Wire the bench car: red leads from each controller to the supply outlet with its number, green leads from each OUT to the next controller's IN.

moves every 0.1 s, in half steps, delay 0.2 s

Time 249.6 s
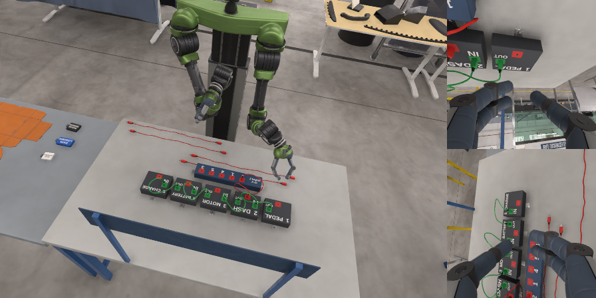C551 R489718469455582466503540592023t500479646i512519647m488520646e496759532 L593753421506567426599487497023t500520645i512480647m488480647e571774529

R491630513543500529500 L504346511459500500500
R491628513543500529500 L504346511459500500500
R491626515543500529500 L502352511464498499500
R491624515543500529500 L502374511467498500500
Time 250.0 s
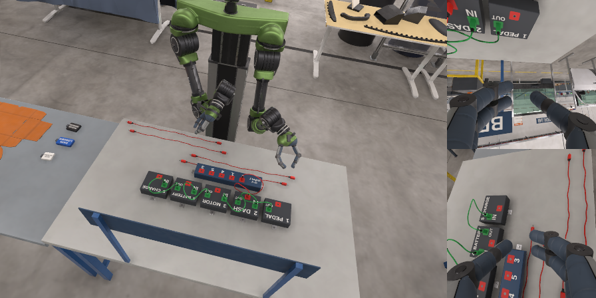C551 R488738471442580484498518598023t500479646i512519647m488520646e490765540 L593730421507550414599487500023t500520645i512480647m488480647e572772523

R491622515543500529500 L500402508476498499500
R491618515543500529500 L500440508
R491616515541500528500 L499468506
R491612515538500526500 L499486504496500499500
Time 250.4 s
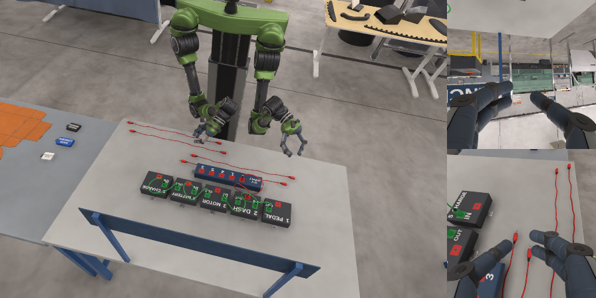C551 R486757473430571502497495600023t500479646i512519647m488520646e486769546 L594710422508535406599487503023t500520645i512480647m488480647e572769515

R491604513530500522500
R494582509522500514500
R497560507
R497534504
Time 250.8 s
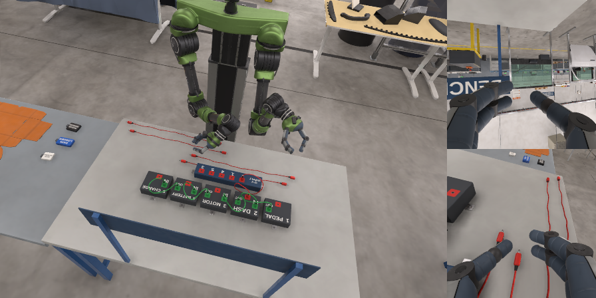C551 R485772475421560514500476597023t500479646i512519647m488520646e484771549 L594706423508532405599487504023t500520645i512480647m488480647e572768513

hold
hold
R500502502
hold
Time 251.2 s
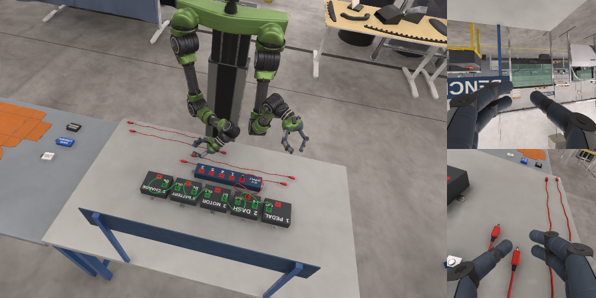C551 R484781476418554519501469595023t500479646i512519647m488520646e483771550 L594706423508531405599487504023t500520645i512480647m488480647e572768513

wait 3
R499516504499498496500
R499536504498498491500
R499552506498498489500
R499560506498498489500
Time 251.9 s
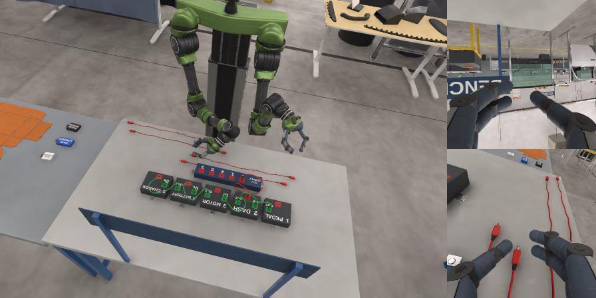C551 R485782476418555518501469595023t500479646i512519647m488520646e483771550 L594706423508531405599487504023t500520645i512480647m488480647e572768513

R499558506498498491500
R497550504t500504500i500496500m500496500
R497536504t500505500i500495500m500495500
R497522504t500505500i500495500
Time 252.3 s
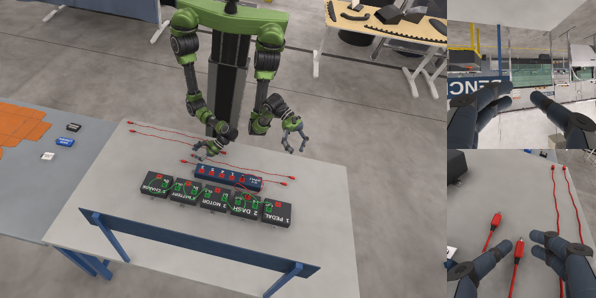C551 R485791476421559517498470595023t500479646i512519647m488520646e481772553 L594706423508531405599487504023t500520645i512480647m488480647e572768513

R500510502t500505500i500495500m500495500
R500504502t500505500i500495500m500495500
Rt500505500i500495500m500495500
Rt500503500i500495500m500495500
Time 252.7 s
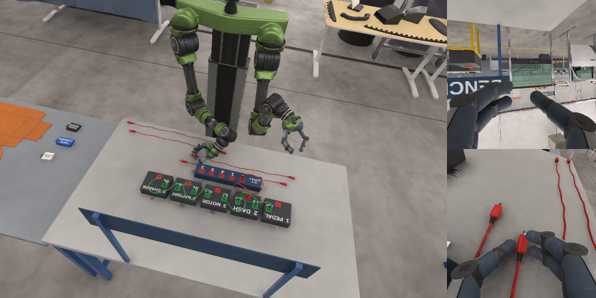C551 R485795476422560516497470595013t500485646i512514647m488515647e480773554 L594706423508531405599487504023t500520645i512480647m488480647e572768513

Rt500499500i500495500m500500499
Ri500495500
Rt500507497i500497498m500494498
Rt500518492i500490495m500486495
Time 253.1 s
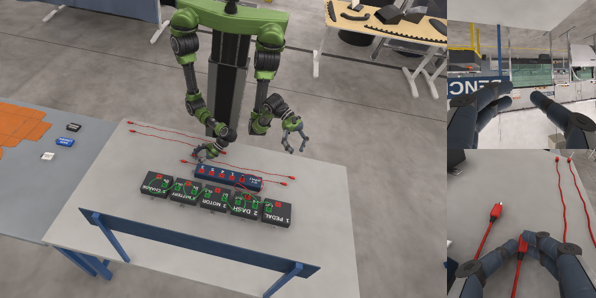C551 R485796476422560516497471596007t500487646i512508647m488513647e480773554 L594706423508531405599487504023t500520645i512480647m488480647e572768513

Rt500526486i500484491m500479491
Rt500524486i500485491m500476489
Rt500521488i500489493m500473487
Rt500519489
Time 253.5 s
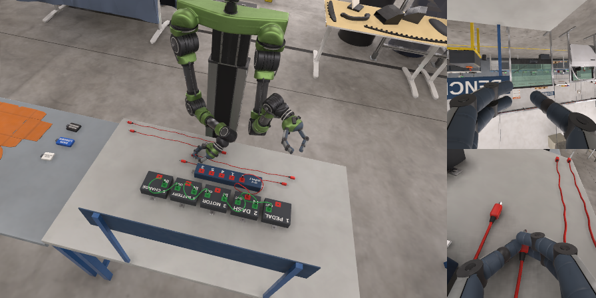C551 R485796476422560516497471596000t500491644i512502644m488514647e480773554 L594706423508531405599487504023t500520645i512480647m488480647e572768513

R498496502t500519490i500491495
R498486502
R500470502
R504446499495502493500
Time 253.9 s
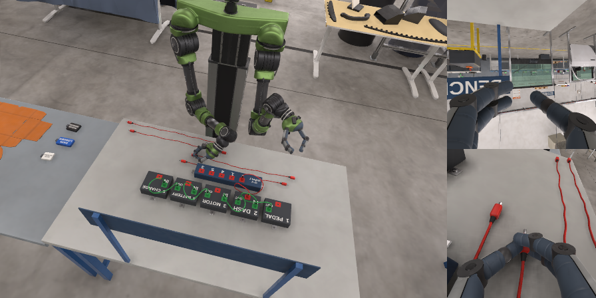C551 R485795476422560516497471596000t500493643i512498642m488515648e480773554 L594706423508531405599487504023t500520645i512480647m488480647e572768513

R510426492488504488500
R517426485480508478500
R525436478473512470500m500472486
R530450473468514465500
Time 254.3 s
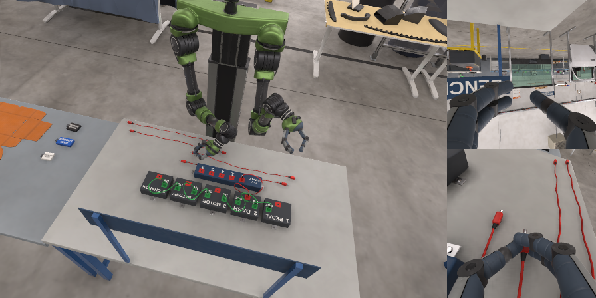C551 R486788476424564515497474596000t500493643i512498642m488515648e481772553 L594706423508531405599487504023t500520645i512480647m488480647e572768513

R532460472466516463500
R534466470465516461500
R534466470465516461500
R534466470465516459500
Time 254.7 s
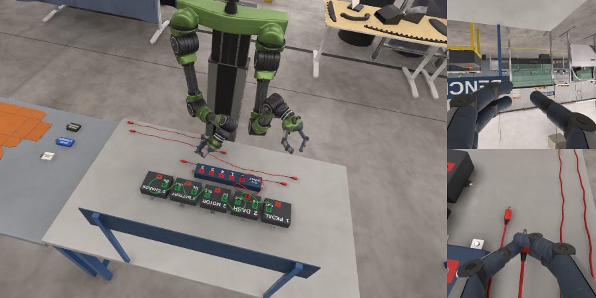C551 R490781471438578509501490599000t500493643i512498642m488515648e482771550 L594706423508531405599487504023t500520645i512480647m488480647e572768513

R534468470465518459500t500518491m500471485
R535468468467518459500
R535468468467518459500
R537468468469518459500
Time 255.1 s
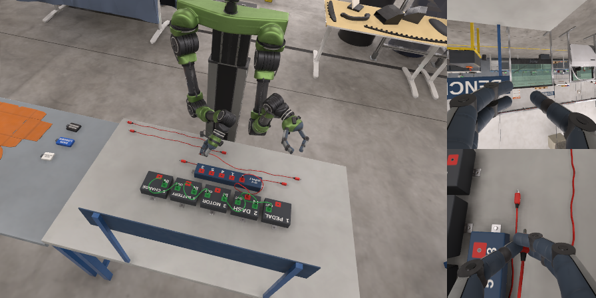C551 R496776466456590498510507599000t500493643i512498642m488515648e483770548 L594706423508531405599487504023t500520645i512480647m488480647e572768513

R536468470470520457500
R536470470470520457500
R539472469470520455500
R539474469472520456500
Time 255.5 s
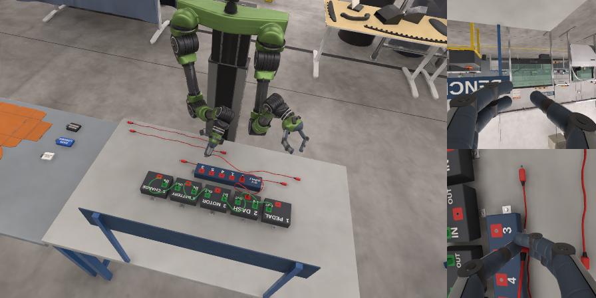C551 R502772461473596488521518596000t500493643i512498642m488514647e483770546 L594706423508531405599487504023t500520645i512480647m488480647e572768513

R541478469474522456500
R541480469476522457500
R543484468476522455500
R545488468476522455500
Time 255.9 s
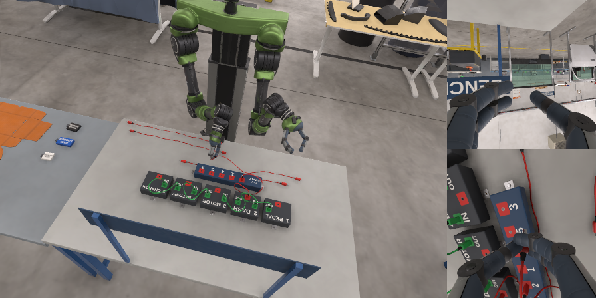C551 R509768455496596474538526589000t500493643i512498642m488514647e483770546 L594706423508531405599487504023t500520645i512480647m488480647e572768513

R547492466476524455500
R549496467478524455500
R552500465480524453500t500517491m500470484
R554508464480524453500
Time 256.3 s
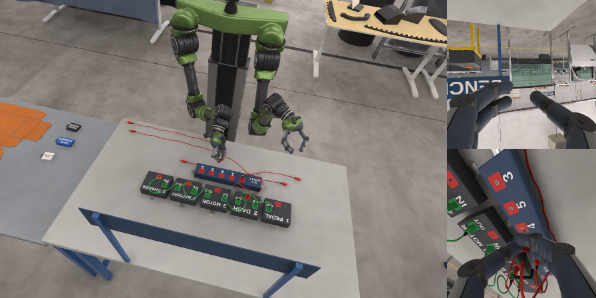C551 R517766449514591461554525580000t500493643i512498642m488514647e483770546 L594706423508531405599487504023t500520645i512480647m488480647e572768513

R554520462482524456500
R547540466485522462500
R538558473487518471500
R523560484492512480500
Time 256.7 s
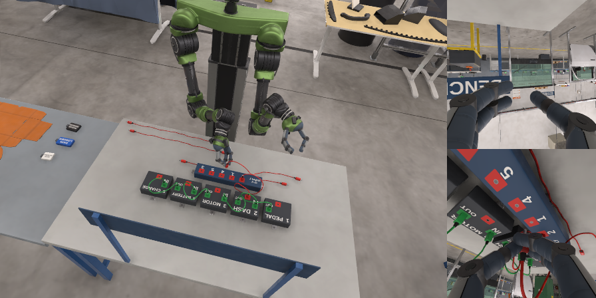C551 R526768443529582450569518570000t500493643i512498642m488514647e483770546 L594706423508531405599487504023t500520645i512480647m488480647e572768513

R511552494
R504532501
hold
hold
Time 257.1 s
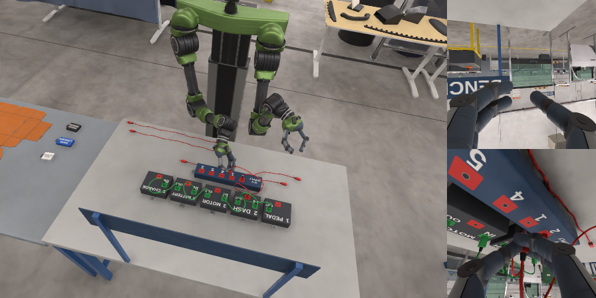C551 R530776440534576445575513564000t500493643i512498642m488514647e482771549 L594706423508531405599487504023t500520645i512480647m488480647e572768513

hold
Rt500517492m500470483
hold
R500500502
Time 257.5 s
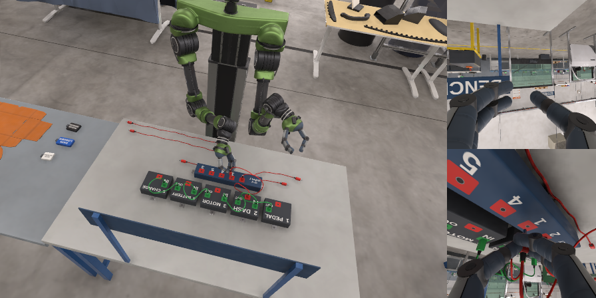C551 R530778440534576445575513564000t500493643i512498642m488514647e482771550 L594706423508531405599487504023t500520645i512480647m488480647e572768513

R509506496500500502500
R516512491499500504500
R518514491
R511516494499500504500
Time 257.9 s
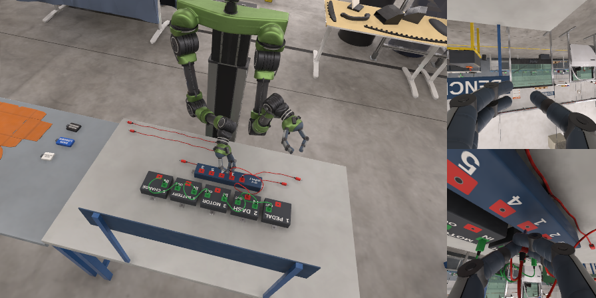C551 R531778440534576445575513564000t500492644i512498642m488514647e482771550 L594706423508531405599487504023t500520645i512480647m488480647e572768513

R504514499
R500514502
hold
hold
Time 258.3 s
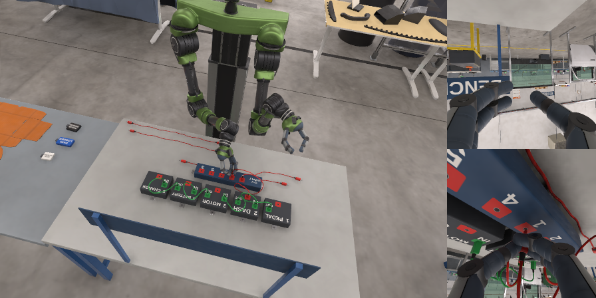C551 R533781438533576444575515564000t500492644i512498642m488514647e483771549 L594706423508531405599487504023t500520645i512480647m488480647e572768513

hold
hold
R501508496t500526485i500485491m500464478
R502514492t500528482i500484489m500463476
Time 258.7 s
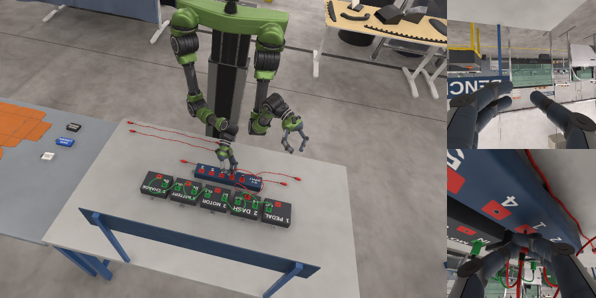C551 R533781439533576444575515564000t500492644i512498642m488513647e483771549 L594706423508531405599487504023t500520645i512480647m488480647e572768513

R500518492i500484489
R499524494t500528483i500485490m500462476
R499528496
R499528496
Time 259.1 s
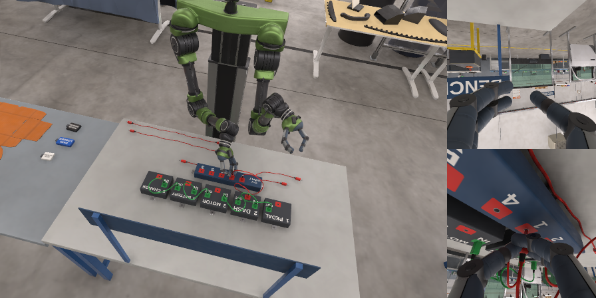C551 R533781438533576444575515564000t500493643i512496641m488513646e483770548 L594706423508531405599487504023t500520645i512480647m488480647e572768513

R498524498
Rt500532477m500467483
hold
hold
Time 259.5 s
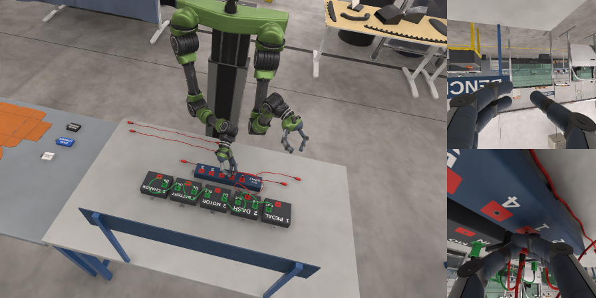C551 R533782437533576444575515564000t500493643i512495641m488513646e483770548 L594706423508531405599487504023t500520645i512480647m488480647e572768513

Rt500529479
hold
R500516500
R500506502
R499496504
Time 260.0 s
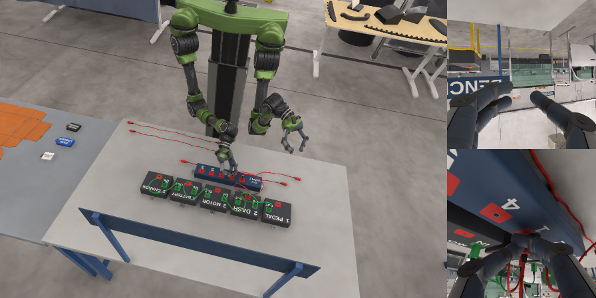C551 R533783437533576444575515564000t500495641i512496641m488516647e483771549 L594706423508531405599487504023t500520645i512480647m488480647e572768513

R499494504
hold
hold
hold
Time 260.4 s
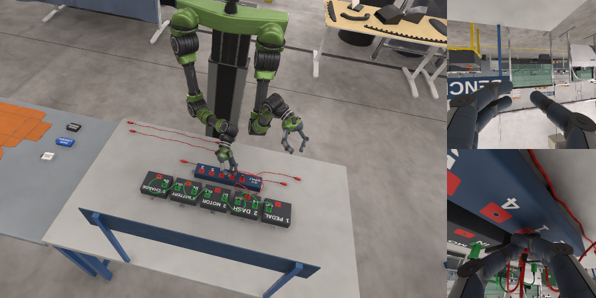C551 R533783437533576444575515564000t500495641i512496641m488516648e483771548 L594706422508531405599487504023t500520645i512480647m488480647e572768513

hold
hold
R497498504t500516491i500492495m500481492
R498498508t500499500i500499500m500499500 L499500504
R497496516t500499500i500501500m500501500 L508512510501500496500
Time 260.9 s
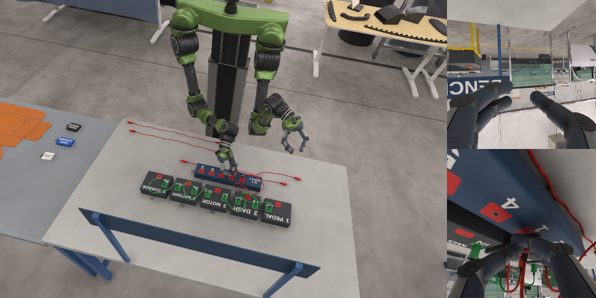C551 R533783438532577445575515564000t500495641i512496641m488516648e483771548 L594706423508531405599487504023t500520645i512480647m488480647e572768513

R497492524t500498500i500502500m500502500 L519530516502500492500
R497482538500500502500t500498500i500503500m500504500 L534556527502500478500
R498474553t500493501i500513502m500506499 L544576537501498465500
R496466562498500502500t500492502i500517504m500503499 L545582539502496456500
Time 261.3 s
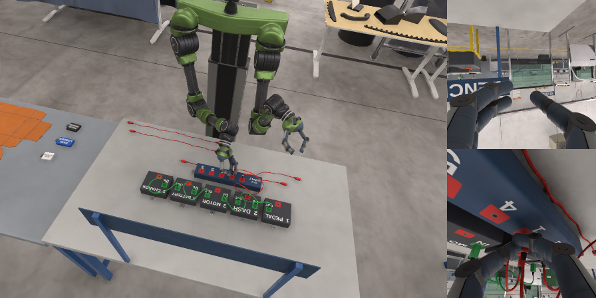C551 R532782439532577444575515564000t500491642i512498641m488518648e483771550 L596709424509532406599485504023t500520645i512480647m488480647e572769515

R489462565t500491503i500517505m500500499 L541578539502494449500
R473450558494502501500t500494502i500512503m500498499 L535570531504494446500
R450438547487504502500t500496501i500507502 L528564526506496446500
R424422534482508501500 L524556523509498445500
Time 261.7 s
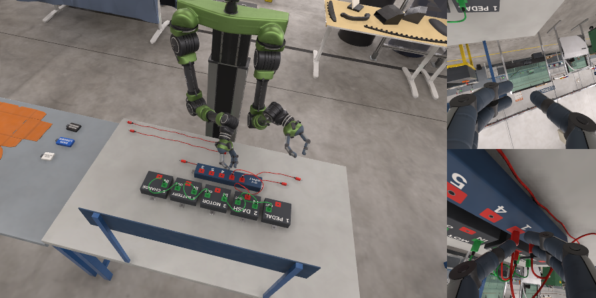C551 R532777448532576444575516564018t500483645i512514645m488521647e481773554 L603721429517530406593463506023t500520645i512480647m488480647e573775534

R403410528475510501500 L521552520508498447500
R391402528473512501500t500499500 L521548520511500445500
R384400529473514501500i500501500 L517546520510500447500
R382400532473516501500 L517544518512502447500
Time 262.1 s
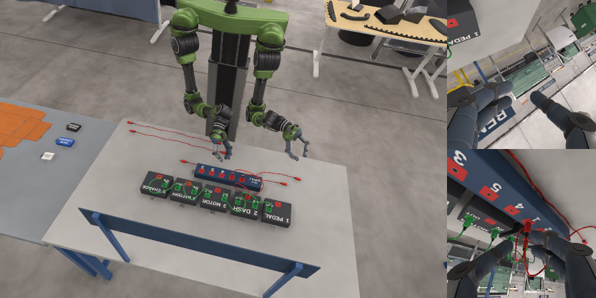C551 R523768453530572437577521560022t500480645i512518646m488520647e477775560 L607729432526528408581441505023t500520645i512480647m488480647e572777550

R382402530473518501500 L515544517514504448500
R382408522473520503500 L517542516516504448500
R382416510473520503500 L515542515518506448500
R384424498475520505500 L516540513520506449500
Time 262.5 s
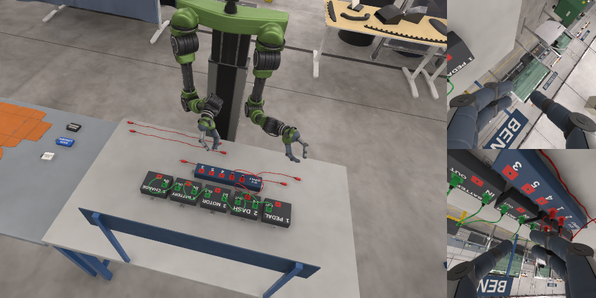C551 R503750457523561424581530549023t500480645i512519646m488520647e471776565 L611736435534525409558419499023t500520645i512480647m488480647e571777560

R384430490475520505500 L516540513522506449500
R385432486477520506500 L516538513524506450500
R384432488477522506500 L514536513524508452500
R384432490477522506500 L514536513526508452500
